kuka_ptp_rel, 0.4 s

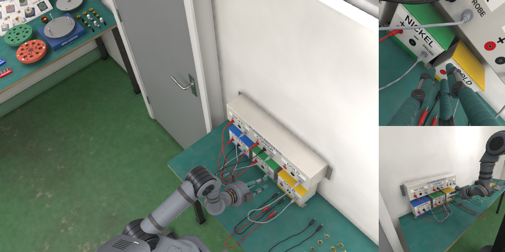R joints -28 119 66 113 19 -72 110, 189 -502 926, -1 -88 -47, 0 -47 88, 25. Torso joints 836. Base. Camera -430 100 2564, 53 -27 -80, -60 -79 -14

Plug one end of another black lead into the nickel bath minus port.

PTP_REL {A1 5.59, A2 -0.13, A3 13.16, A4 -7.11, A5 -1.20, A6 -7.33, A7 2.19}
SET_torso({t1 1.6})
